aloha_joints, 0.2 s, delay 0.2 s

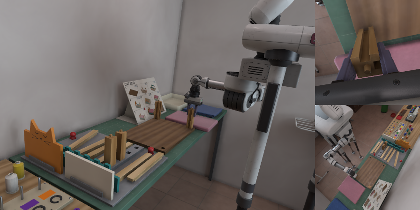R joints 103 87 -90 109 -93 91 -84, 554 -352 878, 0 0 -100, 100 0 0, 36. Torso joints 633. Base. Camera 96 1020 1318, 45 -85 -27, -87 -49 10
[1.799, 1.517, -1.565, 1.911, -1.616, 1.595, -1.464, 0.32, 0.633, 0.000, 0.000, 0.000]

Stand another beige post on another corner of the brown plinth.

[1.799, 1.514, -1.571, 1.911, -1.623, 1.591, -1.463, 0.49, 0.633, 0.000, 0.000, 0.000]
